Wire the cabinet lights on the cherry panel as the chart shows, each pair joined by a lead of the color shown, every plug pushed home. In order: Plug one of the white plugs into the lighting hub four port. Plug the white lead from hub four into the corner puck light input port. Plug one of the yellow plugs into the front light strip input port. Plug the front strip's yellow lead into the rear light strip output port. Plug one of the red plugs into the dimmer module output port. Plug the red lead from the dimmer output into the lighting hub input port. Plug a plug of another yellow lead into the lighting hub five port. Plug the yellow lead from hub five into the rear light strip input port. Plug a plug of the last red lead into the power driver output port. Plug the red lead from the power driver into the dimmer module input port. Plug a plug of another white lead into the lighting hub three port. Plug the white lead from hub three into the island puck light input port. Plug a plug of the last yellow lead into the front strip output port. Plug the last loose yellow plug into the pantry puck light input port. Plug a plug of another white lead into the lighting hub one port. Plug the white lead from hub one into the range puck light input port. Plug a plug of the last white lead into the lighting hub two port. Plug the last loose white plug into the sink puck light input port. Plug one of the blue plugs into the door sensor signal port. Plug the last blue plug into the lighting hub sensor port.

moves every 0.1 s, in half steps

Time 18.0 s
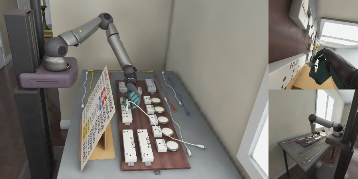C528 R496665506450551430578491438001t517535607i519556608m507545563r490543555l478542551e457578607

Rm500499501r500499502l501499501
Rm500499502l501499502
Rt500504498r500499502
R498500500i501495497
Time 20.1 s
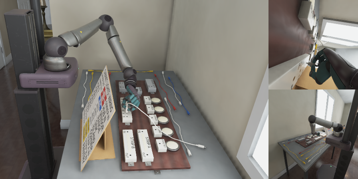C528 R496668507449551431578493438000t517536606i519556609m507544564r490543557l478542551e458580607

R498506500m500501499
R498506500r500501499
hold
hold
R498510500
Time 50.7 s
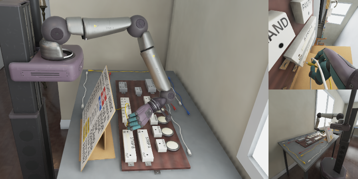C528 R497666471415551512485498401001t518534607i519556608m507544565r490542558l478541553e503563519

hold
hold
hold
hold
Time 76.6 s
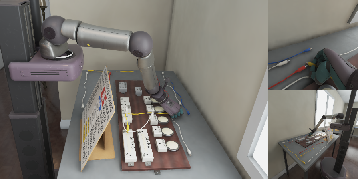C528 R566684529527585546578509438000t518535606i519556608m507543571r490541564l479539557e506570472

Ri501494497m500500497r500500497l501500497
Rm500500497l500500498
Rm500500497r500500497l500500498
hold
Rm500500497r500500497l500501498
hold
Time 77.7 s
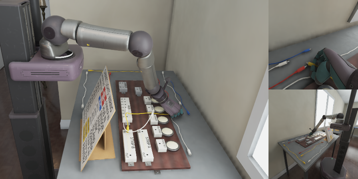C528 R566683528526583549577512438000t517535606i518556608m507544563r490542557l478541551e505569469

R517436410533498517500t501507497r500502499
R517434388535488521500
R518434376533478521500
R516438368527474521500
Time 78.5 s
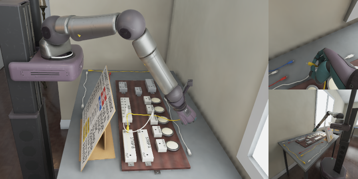C528 R569664491500568573577546456000t517535606i518556608m507545562r490543556l478541551e496546449

R480450357509546534500t500505498i501494497
R476456367505560538500i501494496
R474462379503568540500t501506497i501493496
R471468393501574540500t501507497
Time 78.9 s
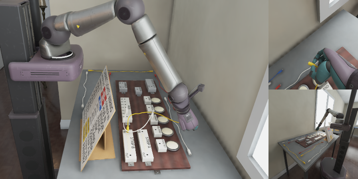C528 R566657469509566575551562440000t517535606i518556608m507545562r490543556l478541551e495534456

R471470403501574542500
R471474413501574544500
R472476421505572546500
R474478429509570548500
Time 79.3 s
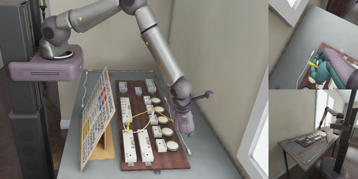C528 R562652454523568570507570429000t517535606i518556608m507545562r490543556l478541551e497530468

R472482433513568548500
R470484437516568549500
R470484437521568547500
R468484437527568543500
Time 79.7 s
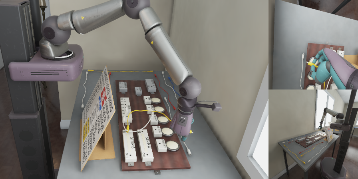C528 R558650443530569565462572441000t517535606i518556608m507545562r490543556l478541551e500535471

R464484435531570539500
R460484435535570533500
R456484431535570531500
R450482426535572527500
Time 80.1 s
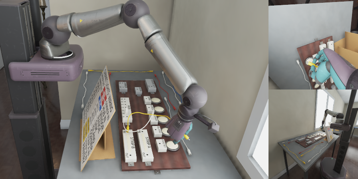C528 R553647433542565563431568476000t517535606i518556608m507545562r490543556l478541551e499541461

R440482422535572525500
R427482418533574525500t501506497i501494497
R411484415533572527500t501505497i501495497
R392488425533564529500t501503498i501497498m500500501
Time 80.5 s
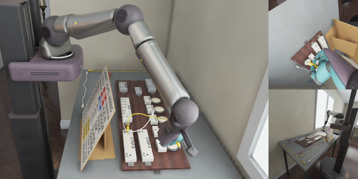C528 R543644419557562554420557520000t517535606i518556608m507545562r490543556l478541551e493543447

R376496442533556529500m500500502r500499501l500500501e460510435
R374514486539540527500t500503499r500499502e466516447
R385534532545524521500m500500502l500499502
R420554576551512520500
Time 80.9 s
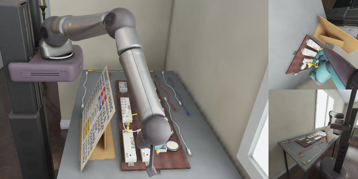C528 R524646414561560551422537550001t517535606i519556608m507545564r490542558l478541552e487545437

R455568601553506520500
R487578602549506526500
R505580590541506527500
R510574566531506529500
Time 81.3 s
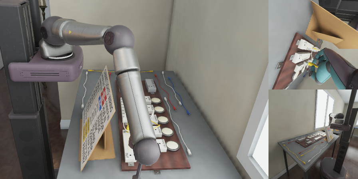C528 R519658429556552564421511560001t517535606i519556608m507545565r490542558l478540553e488560434

R509562546523506525500
R505542526515504516500
hold
hold
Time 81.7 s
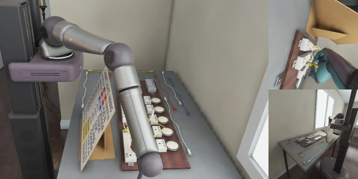C528 R521666435552551569422496563001t517535606i519556608m507545565r490542558l478540553e488572434

hold
hold
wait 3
R498498504
hold
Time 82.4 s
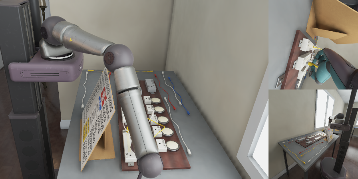C528 R521666435552550569422495563001t517535606i519556608m507545565r490542558l478540553e487572434

hold
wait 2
R500502502498500496500
R502504502498500492500
R502508502
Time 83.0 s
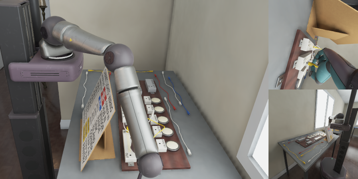C528 R521666436553550569422497563001t517535606i519556608m507545565r490542558l478540553e488572434

R502510502
R500510502
R498510502
R498508502
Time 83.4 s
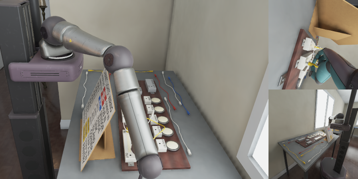C528 R521668436554549568422498563001t517535606i519556608m507545565r490542558l478540553e487574434

hold
Rt502504498m500500501r500500501l501500500
Ri500496498m499500500r499500500
Rt502505498i500495498m500500499r500500499l501501499
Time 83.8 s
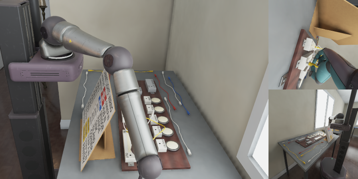C528 R521669436554549568422498563001t517535606i519557608m507545566r490542559l478541553e487574434

Rt502506497m500500498r500501498
Rt502507497i501493497
Rt503514493i503488493
R496502502t503521487i504481487m500500501r500499500
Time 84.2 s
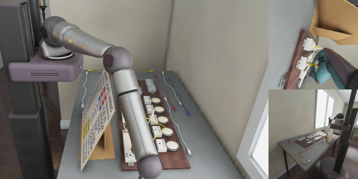C528 R521669436554549568422498563000t517535606i518556608m507545564r490543557l479541552e487574434

R496504502t504523485i505479485m500501500
Rt504523484i505478484m500500499r500500499l500500499
R498506500
R498508500m500500499
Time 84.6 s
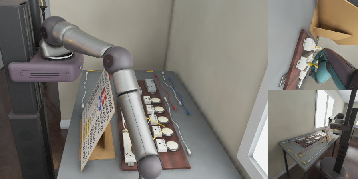C528 R522669436554549568422499563000t517536606i519556609m507545563r490543556l478541551e487575434

hold
hold
hold
R496498502t504521486i505479485
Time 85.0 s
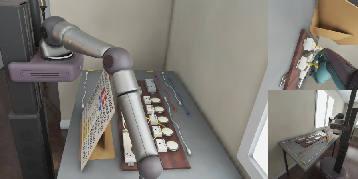C528 R522669436554549568422499563000t517536606i518556609m507545563r490543556l478541551e487575434

R498488502t504517490i504483489
Rt503514492i503485491
R500488502t503511494i503488493m500500499r500501499
Rt501507496i501493495l500501499
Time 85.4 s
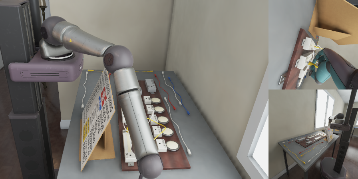C528 R522668436554549568422498563000t518535606i518556609m507545562r490543556l478541551e487573434

Rt501505497i501495497
Rt500504498
Ri501496498m500500501r500499501l500499501
R498498504m500500502
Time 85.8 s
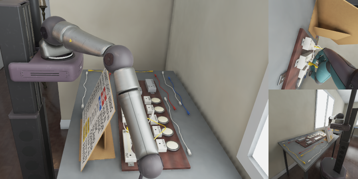C528 R522667436554549568422498563001t518535606i519556609m507545562r490543556l478542551e487573434

R500498506502502498500r500499502l501499502
R500500506m500499502
R500502506502500498500
R498504504
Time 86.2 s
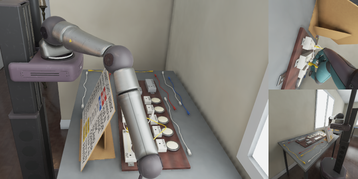C528 R522668437555548569422498563000t518535606i519556609m507544565r490542558l479541552e487573434

R498508502m500500501r500500501l500500501
R498508502
hold
hold
hold
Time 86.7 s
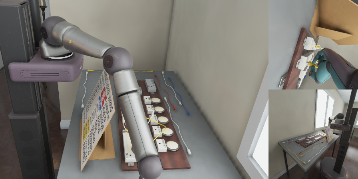C528 R522669437554548569422498563000t518535606i519556609m507544565r490542559l478541553e487575434

R496502498t501506497i501494497
R492502496t502511495i502489494m500500501
R492504496t502517490i503484489
R494504496t503521486i504480485m500500499r499500499l500500499
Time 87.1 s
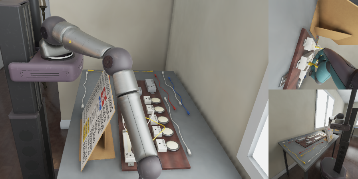C528 R522669436555548569422498563000t517536606i519556609m507544566r490542559l478541553e487575433

R496506498t504523485i505478483m500501498r499500498
Rm500501497l500501498
R498506500r500501498
Rt504523484
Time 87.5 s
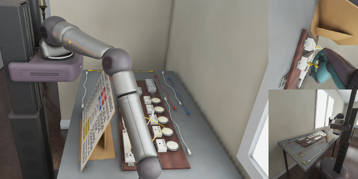C528 R522669436555548569422498563000t517536606i518557609m507545563r490543557l478542551e486576433

hold
hold
hold
R496508498
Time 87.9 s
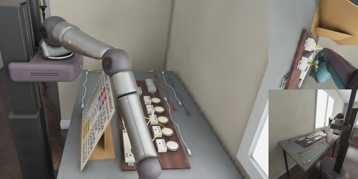C528 R522670436555548569422498563000t517536606i518557609m507545563r490543556l478542551e486576433

R496512496
R496516496
R496516496
R496516496
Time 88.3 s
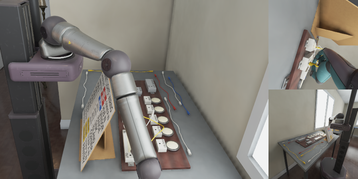C528 R521671436554547569422498563000t515537606i518557609m507545563r490543556l478542551e486578433

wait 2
R496508498
hold
Rt507521486i506477482
hold
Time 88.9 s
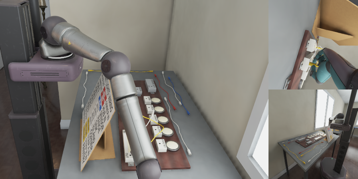C528 R521671436555547569422498563000t515537606i518557609m507545563r490543556l478542551e486579433

hold
R498504500t503512494i503487492
R498498502t499500500i500499500
Rt500498500i500502500
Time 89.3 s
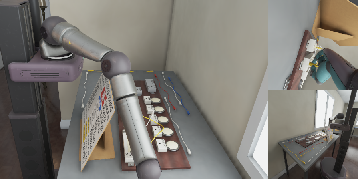C528 R521671436555548569422498563000t515536606i518557609m507545563r490543556l478542551e486578433

R496496500t500495501i500504500
R486488488t500490500i499511499m500499503r500499502l500499501
R473476471t501490502i499510499m500499506r500500504l501498505
R454460449t501496500i499506499m500498507r500499504l500499503
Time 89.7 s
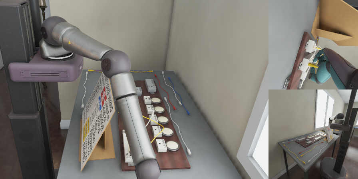C528 R520670434555548569422498563013t515527607i517566609m507544566r490543558l478541552e485577432

R446450440t502500499i500500499m500499507r500497504l501499505
R461448479492490496500t501501499m500500505r500497504l501499504e510440506
R483448531482478491500r500499504
R505448586474462485500r500501503l500499502
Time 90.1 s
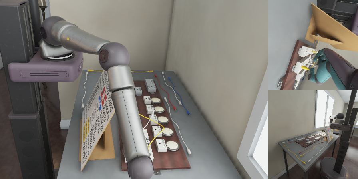C528 R513662429553549569420502560013t517527606i517567608m507543573r490540563l479539558e486568431

R514446617469450481500m500500501r500500502l500500502
R516446631465440475500r500500502
R518446635463434473500t500502500
R518448635465430469500t501504499i501496499r500501500l501500499
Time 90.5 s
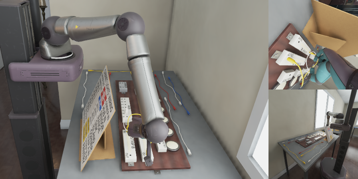C528 R516654448538557573408522531013t517527607i517567608m507543574r490540566l478539560e497546451

R518452633467430467500t500503500i500497500r500500501l501500500
R514456634471430463500t501504498i501495498m500500499r500500499l500500499
R508462640475430461500t500499500i499500500m499500500r500499500l500500501
R499470650477430457500t500503499i500496499m500500499r500500499l500500499
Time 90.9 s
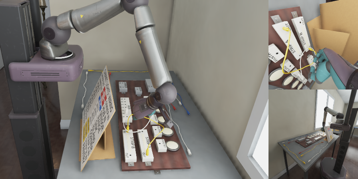C528 R518648470522564574410543489007t518531605i518562607m506543573r490540565l479539559e498528475

R491478658479432455500t500499501i500502501m500500501r500500501l500500501
R483488662483434455500t500499501
R477494663487438456500
R473500663489442456500
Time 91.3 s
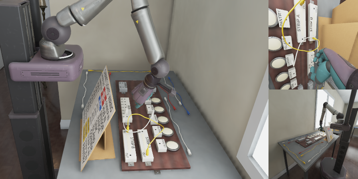C528 R516645496510567573434560454008t518530606i518564607m506543574r490540566l478539560e491515495

R469504663491444456500
R467506661493448456500l500500499
R463510661495450458500
R463512659497452458500
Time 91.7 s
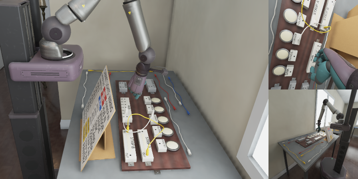C528 R511647523505569573467570436009t518530606i518564607m506543574r490540566l478539560e484509508

R461514659499452460500
R461514659499452460500l501500500
R459514659499452460500
R459514659501452462500
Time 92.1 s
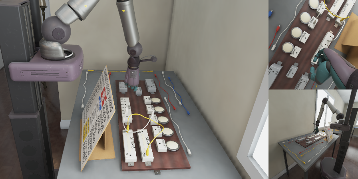C528 R505649549500569573502573431009t518530607i518564607m506543574r490540566l479539559e479509520

R459516659501452462500
R459518659501450462500
R459518659501448462500
R455518657501446462500
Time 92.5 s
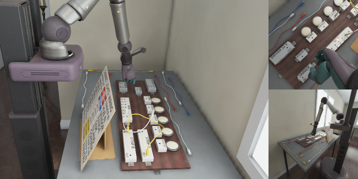C528 R499652575494569572536569437009t518530607i518564607m506543574r490540566l479539559e472513537

R453520657501442462500
R451522657499440462500
R449526654497438460500
R443530652495434458500
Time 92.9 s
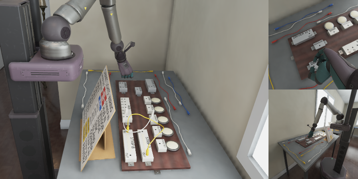C528 R491656600485572568568557454009t518530607i518564607m506543574r490540566l479539559e458521555

R439534650493432456500
R433538644491432454500
R430540638491432452500
R420544630493432452500
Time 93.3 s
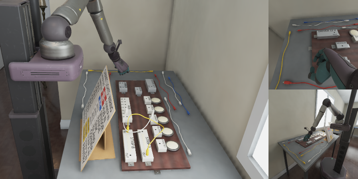C528 R481663624480579558592536483009t518530607i518564607m506543574r490540566l479539559e437534570

R414546619497432452500
R411546599503436456500
R414544577505444462500e419584520
R422538556507454468500e438570512
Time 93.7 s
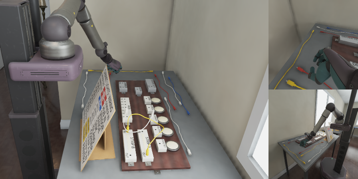C528 R467671641481584550598512518009t518530607i518564607m506543574r490540566l479539559e420549576

R437530538509464476500e450556506
R457520521506478486500e470536503
R478510507504488492500
hold
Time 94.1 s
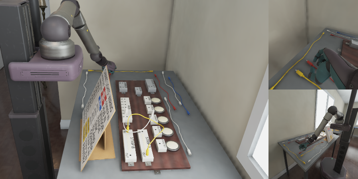C528 R459675646482585550594501533009t518530607i518564607m506543574r490540566l479539559e414556577

hold
hold
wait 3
R502498496
hold
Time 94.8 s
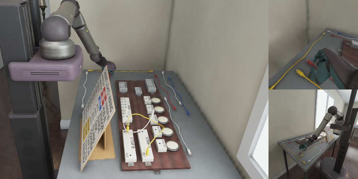C528 R459675646482585550594500534009t518530607i518564607m506543574r490540566l479539559e414556577

hold
hold
R509522516
R519542535
R519550533
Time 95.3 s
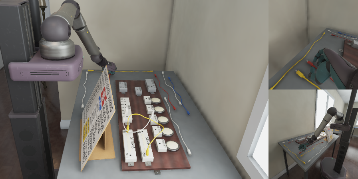C528 R460678649482585550594500534009t518530607i518564607m506543574r490540566l479539559e415560577

R511542520t500505500i500495500
R504528506500502500500
R500518500i500495500
Ri501495500
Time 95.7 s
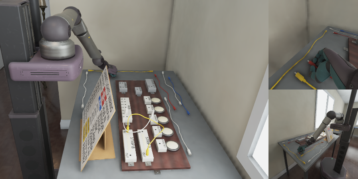C528 R462684652482585550594500534003t518534607i518560608m506543574r490540566l479539559e415567577

R500504496500500500500t500497500i501495500
Rt500498499i500499499r500500499
Rt500502498i500498498m500500498r500500498l500500498
R500500498t500506497i500497497m500500497r500500497
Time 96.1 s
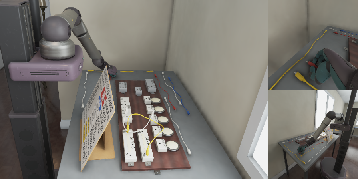C528 R462684651482585550594500534003t518533606i519557607m506543574r490540566l479539559e415568577

Rm500500497r500500497l501500497
R502486500498504506500m500500497r500500497
R506466500494512516500t501505498i501494498m500500497r500500497l501501498
R514434502487518528500m500500497r500500497l500500498
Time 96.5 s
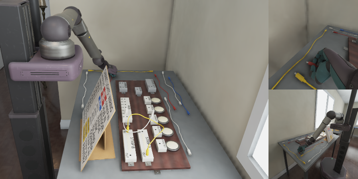C528 R462683651481585549595504532000t517535605i519557607m507544570r490540562l479540556e416566577

R524404505481522541500t501505499m500500497r500500497l500500498
R538384507475520547500t501506498i501493497m500500497r500500497l500500498
R556370504470516549500m500500497l500501498
R568368496467522545500t501507498m500500497r500501498l500501498
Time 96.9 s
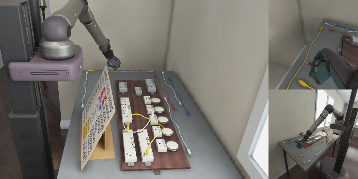C528 R467667652466584542594529518000t518535605i519556608m507544566r490540559l479540553e427549575

R579370484465536539500
R579380470463552531500m500501498r500501498l500501499
R577392460461564525500
R572408450461572521500
